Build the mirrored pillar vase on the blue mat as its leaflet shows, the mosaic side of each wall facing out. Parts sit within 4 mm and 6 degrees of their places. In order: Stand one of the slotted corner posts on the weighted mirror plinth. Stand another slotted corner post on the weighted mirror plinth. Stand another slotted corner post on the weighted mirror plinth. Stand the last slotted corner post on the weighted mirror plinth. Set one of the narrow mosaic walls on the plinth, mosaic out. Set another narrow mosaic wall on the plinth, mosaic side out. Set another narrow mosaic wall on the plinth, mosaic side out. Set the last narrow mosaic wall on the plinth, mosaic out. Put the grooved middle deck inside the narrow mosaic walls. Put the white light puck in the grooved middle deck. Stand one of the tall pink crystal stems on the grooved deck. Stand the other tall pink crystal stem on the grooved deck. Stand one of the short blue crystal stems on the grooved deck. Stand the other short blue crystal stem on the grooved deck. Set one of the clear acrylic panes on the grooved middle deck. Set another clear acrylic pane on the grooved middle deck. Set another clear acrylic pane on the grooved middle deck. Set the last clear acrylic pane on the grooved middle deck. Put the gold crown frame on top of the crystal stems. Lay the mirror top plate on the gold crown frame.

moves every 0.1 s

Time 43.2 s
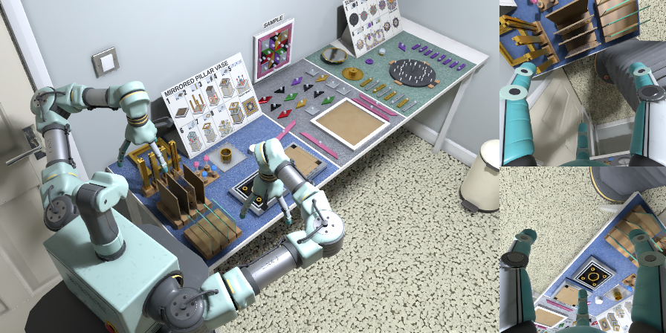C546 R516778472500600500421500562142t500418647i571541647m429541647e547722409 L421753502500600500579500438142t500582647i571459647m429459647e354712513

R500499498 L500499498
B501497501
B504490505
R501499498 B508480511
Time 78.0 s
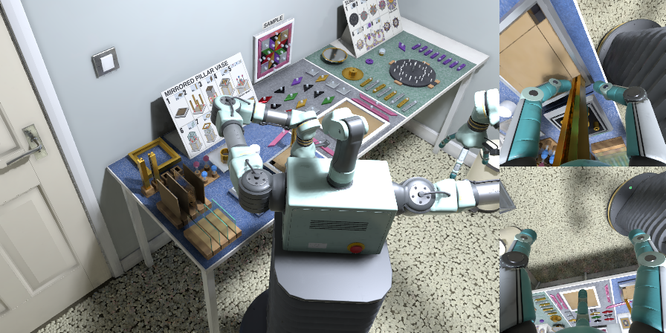C546 R676765514500600500400500504142t500418647i571541647m429541647e706732456 L551812544500600500573500432040t500527646i525486647m476486646e481740542

L499474499i499500500
L500455499
L499439499
L496430499
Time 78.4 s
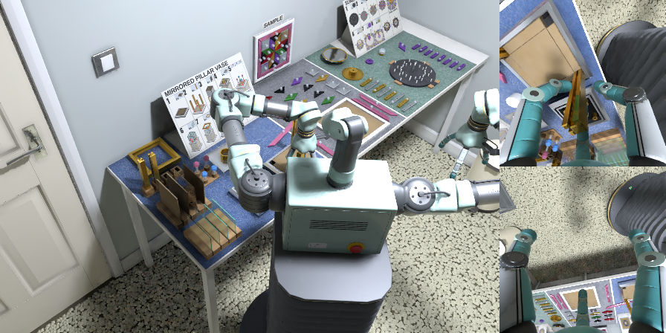C546 R676765514500600500400500504142t500418647i571541647m429541647e706732456 L551799544500600500573500432040t500528647i524486647m476486646e481733542

L488430499500498500500
L470445498500491500500
L450464498499484500500
L434481499499479500500
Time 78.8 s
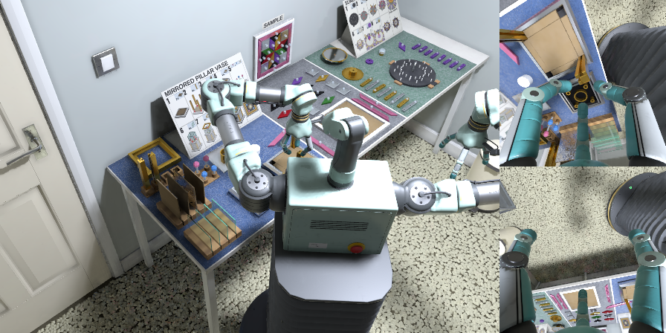C546 R676765514500600500400500504142t500418647i571541647m429541647e706732456 L542783544500600500579500439040t500528647i524486647m476486646e474721538

L425490499500476500500
L422495499500475500500
L421496499500475500500
L421497499500475500500
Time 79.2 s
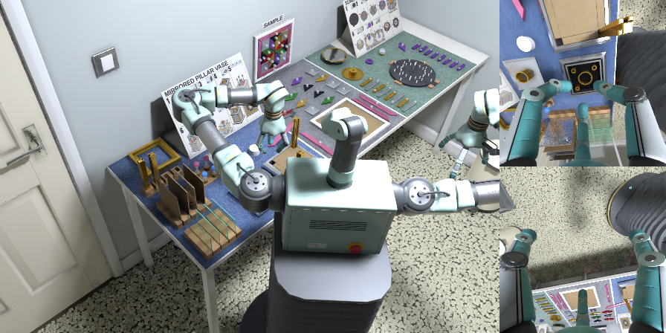C546 R676765514500600500400500504142t500418647i571541647m429541647e706732456 L519782544501600500592499461039t500528647i524486647m476486646e453721527

L421497499500476500500
L421497499500476501500
L420497499500475501500
L420497499500475501500
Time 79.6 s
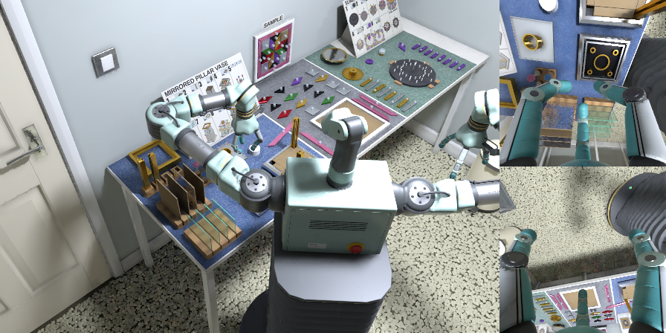C546 R676765514500600500400500504142t500418647i571541647m429541647e706732456 L495781544500600500599500486039t500528647i524486647m476486646e436723510

L421497498500475500500
L421497499500475500500
L421498498500475500500
L421498499500475501500
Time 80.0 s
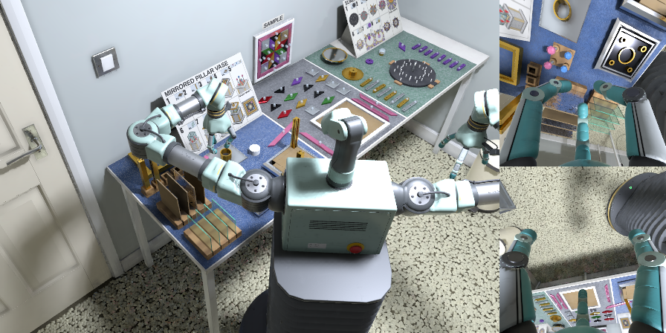C546 R676765514500600500400500504142t500418647i571541647m429541647e706732456 L471780544501600500599499512039t500528647i524486647m476486646e425727494

L421498499500475501500
L421497499500476501500
L421497499500476501500
L421497498500475501500
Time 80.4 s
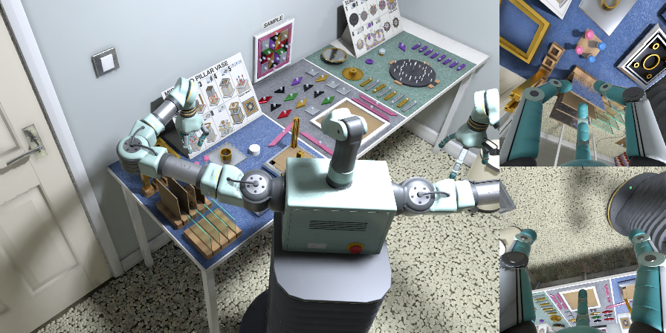C546 R676765514500600500400500504142t500418647i571541647m429541647e706732456 L447780544501600500593499537039t500528647i524486647m476486646e419730481

L421497498500475501500
L423497498500476501500
L427497499500477501500
L438497499500480501500
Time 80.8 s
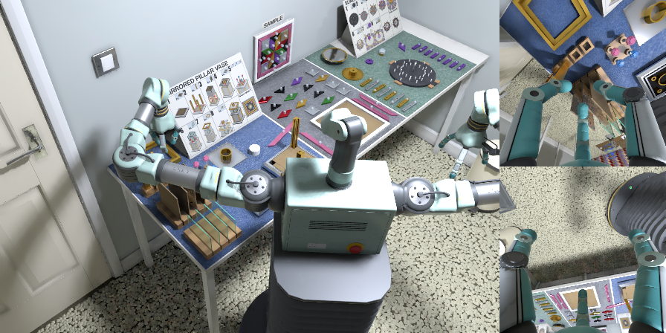C546 R676765514500600500400500504142t500418647i571541647m429541647e706732456 L424779544500600500581500559039t500528647i524486647m476486646e418732475

L452497499500485501500
L469498498500490501500
hold
hold
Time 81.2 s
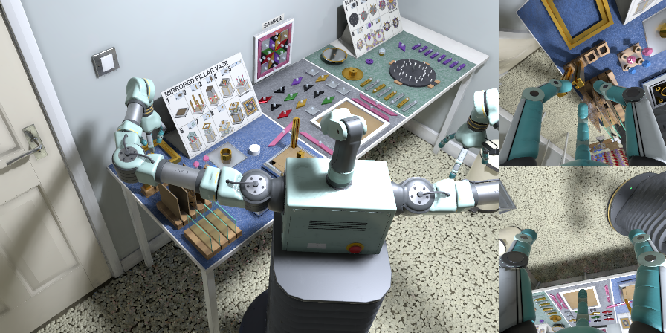C546 R676765514500600500400500504142t500418647i571541647m429541647e706732456 L414779544500600500574500568039t500528647i524486647m476486646e418732475

hold
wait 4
L502498500
hold
hold
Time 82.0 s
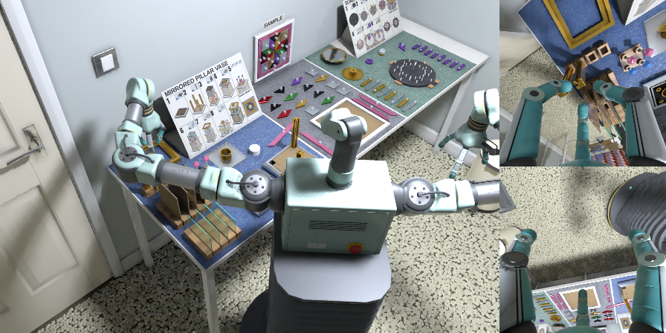C546 R676765514500600500400500504142t500418647i571541647m429541647e706732456 L414779544500600500574500568039t500528647i524486647m476486646e418732475

L501499499
hold
hold
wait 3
L500509498
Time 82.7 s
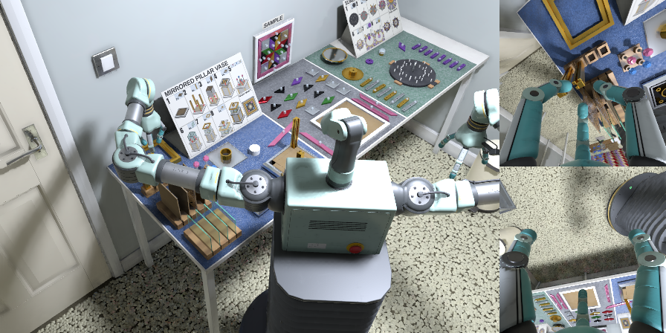C546 R676765514500600500400500504142t500418647i571541647m429541647e706732456 L414779544500600500574500568039t500528647i524486647m476486646e418732475

L499521498501499499500
L499538498
L499550498
L500558499500499500500
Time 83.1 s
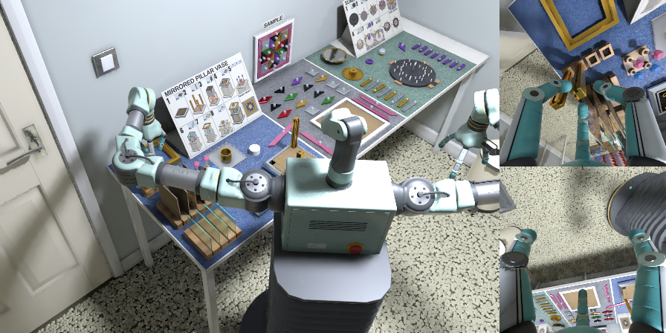C546 R676765514500600500400500504142t500418647i571541647m429541647e706732456 L414791544500600500573500568039t500528647i524486647m476486646e417734473

L501560499
L501554499
L501546499
L500536499
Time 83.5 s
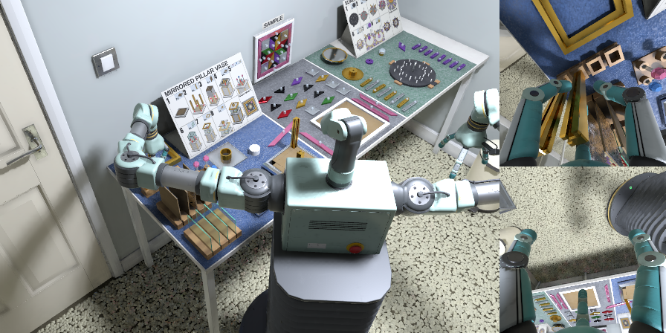C546 R676765514500600500400500504142t500418647i571541647m429541647e706732456 L414807544500600500573500569039t500528647i524486647m476486646e417737474

L500527499
L500517499
hold
hold
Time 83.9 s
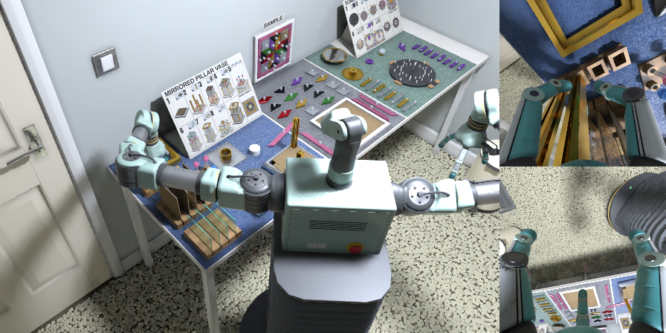C546 R676765514500600500400500504142t500418647i571541647m429541647e706732456 L414813544500600500573500569039t500528647i524486647m476486646e418739475

hold
hold
Lt500495500i496502500m503502500
Lt500494500m504502500
Lt500494500i496503500
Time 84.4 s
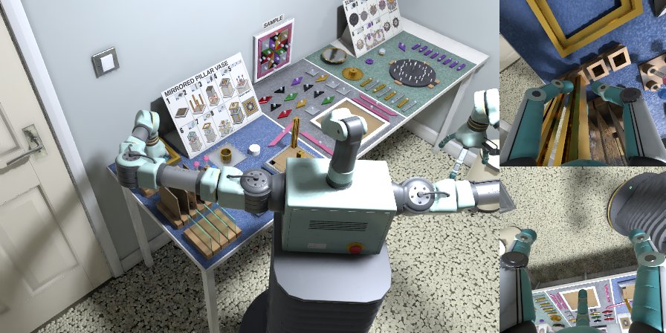C546 R676765514500600500400500504142t500418647i571541647m429541647e706732456 L414813544500600500573500569032t500523647i521488647m479488646e418739475

Lt500494500i496503500m504502500
Lt500494500i496503500m504502500
Lt500494500i495502500m504502500
Lt500494500i495502500m504502500
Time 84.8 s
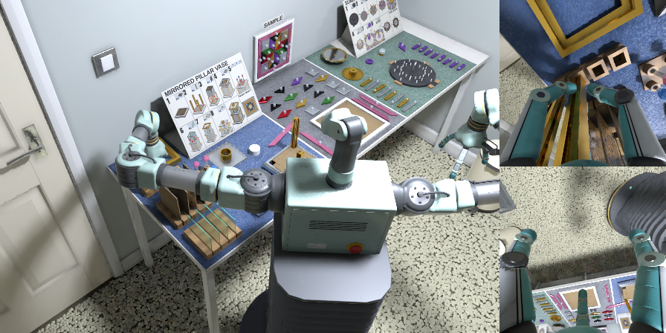C546 R676765514500600500400500504142t500418647i571541647m429541647e706732456 L414813544500600500573500569021t500516647i517490647m482490646e418739475

Lt500494500i495502500m504502500
Lt500494500i500500499m499500500
Lt500494500m499500500
Lt500494499i500500499
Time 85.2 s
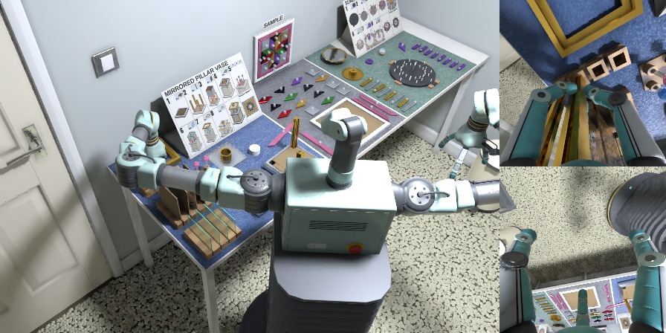C546 R676765514500600500400500504142t500418647i571541647m429541647e706732456 L414813544500600500573500569016t500509647i517491647m482490647e418739475

Li499500500m501500500
Lt500496497i493504497m507504497
Lt500493496i488506495m512506495
L500498498t500491494i487507493m513507493
L500488498t500490494i486508493m514507493
L500475499
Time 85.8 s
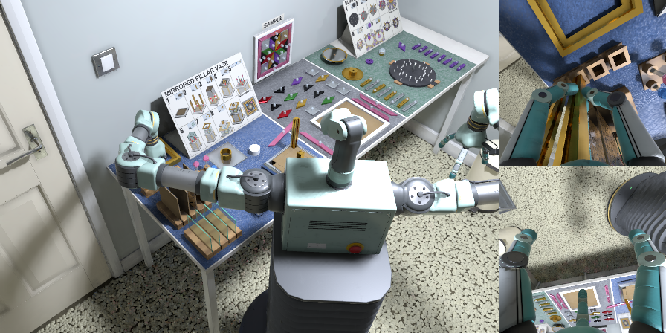C546 R676765514500600500400500504142t500418647i571541647m429541647e706732456 L414812544500600500573500569012t500506646i515492646m484492646e418739475

L500457499i486507492
L501442499t500490494i485507492m514507492e500488497
L502431499t500488493i483508491m516509491e501486499
L507429500t500487492i482509489m518510489e502485503
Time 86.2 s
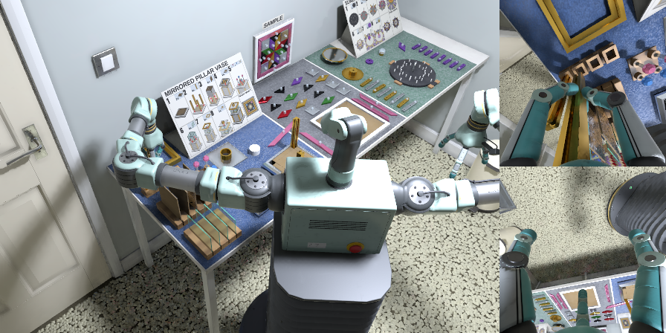C546 R676765514500600500400500504142t500418647i571541647m429541647e706732456 L414796544500600501573500569011t500506645i515493646m484492646e417736473

L524444503i481510489e503487507
L544463506
L560482509
L569494511
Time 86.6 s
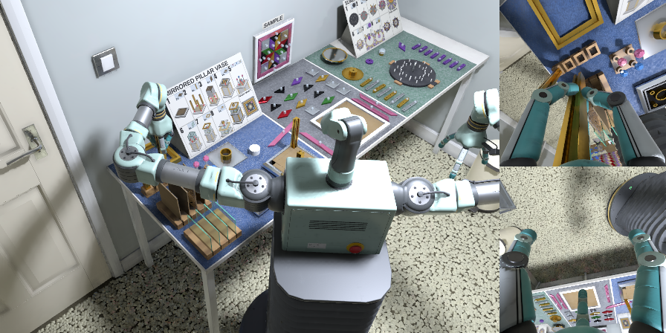C546 R676765514500600500400500504142t500418647i571541647m429541647e706732456 L426784546500600500573500569011t500506645i515493646m485492646e418733475

L573500511500499500500
L575503511
L575504510
L575504511
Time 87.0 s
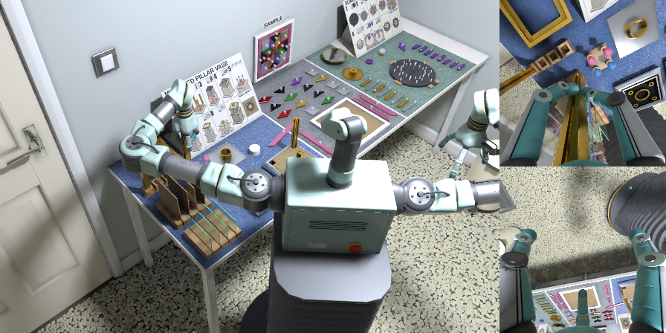C546 R676765514500600500400500504142t500418647i571541647m429541647e706732456 L446785549499600500572500569011t500506645i515493646m485492646e420731484

L575504510
L575504511500499499500e522494546
L575504511
L575504511
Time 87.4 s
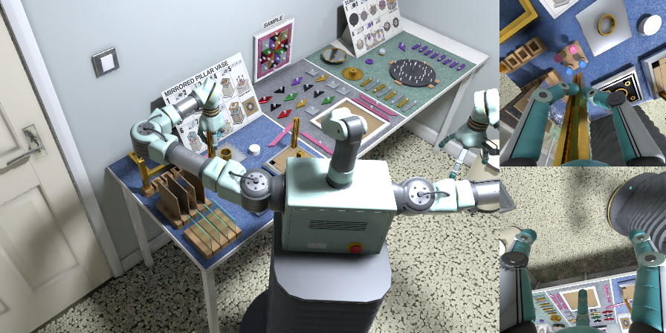C546 R676765514500600500400500504142t500418647i571541647m429541647e706732456 L471787554500600500572500570011t500506645i515493646m485492646e426729497

L575504511
L575504511
L574505510
L574505510
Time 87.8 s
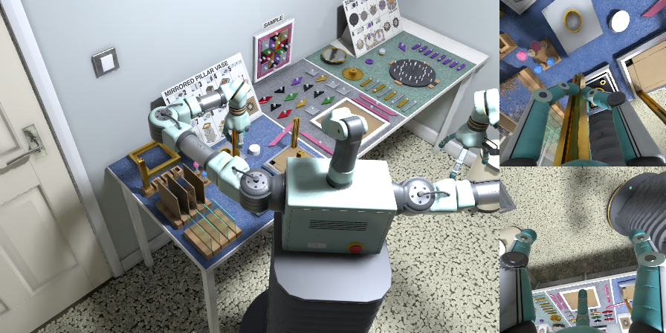C546 R676765514500600500400500504142t500418647i571541647m429541647e706732456 L494789558500600500571500570011t500506645i515493646m485492646e436729512

L574504511500499499500
L574504511
L575504511
L574504511
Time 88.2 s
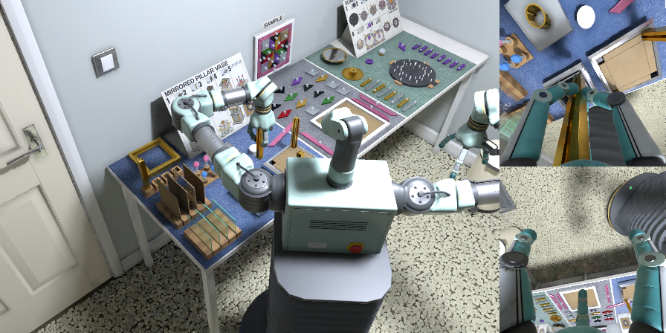C546 R676765514500600500400500504142t500418647i571541647m429541647e706732456 L516790561500600500571500571011t500506645i515493646m485492646e452730527

L574504511501499500500
L574504511
L574504511
L574504511
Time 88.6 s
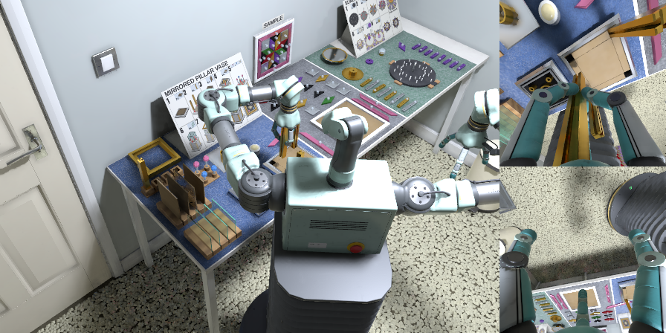C546 R676765514500600500400500504142t500418647i571541647m429541647e706732456 L539792565500600500570500571011t500506645i515493646m485492646e471731538

L573507510
L572511510t500488493i480510488m518511489
L569517510
L564521509500499500500
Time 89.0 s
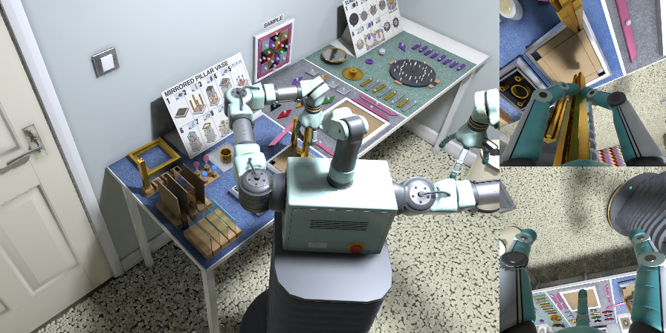C546 R676765514500600500400500504142t500418647i571541647m429541647e706732456 L561796569499600500570500571011t500506645i515493646m484493646e492733545

L553521507
L540518505
L524511503
L512505501501500499500
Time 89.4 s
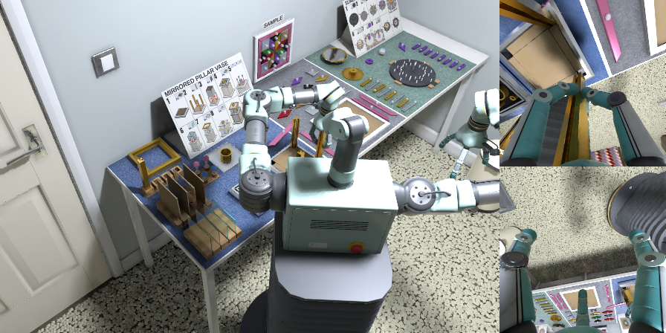C546 R676765514500600500400500504142t500418647i571541647m429541647e706732456 L573802571499600500570501572011t500506645i515493646m484493646e507737546

hold
hold
hold
hold
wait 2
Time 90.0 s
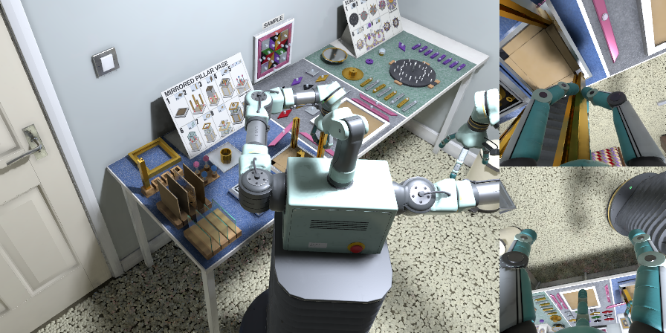C546 R676765514500600500400500504142t500418647i571541647m429541647e706732456 L574802571500600500570500572011t500506645i515493646m484493646e508738546

L498499499
L497499499
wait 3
L499498499
hold
hold
L499503499500499500500
